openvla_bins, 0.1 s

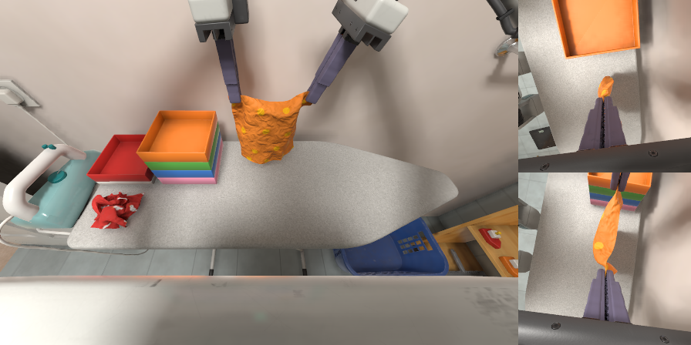R 116 -168 374, -31 54 78, 0 -82 57, 2. L -52 -168 374, 7 57 82, 0 -82 57, 2. Base. Head 0 55. Camera 1343, 0 -57 -82

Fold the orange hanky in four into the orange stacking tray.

129 129 129 128 132 125 3 127 129 129 128 128 128 0 128 128 128 128 128
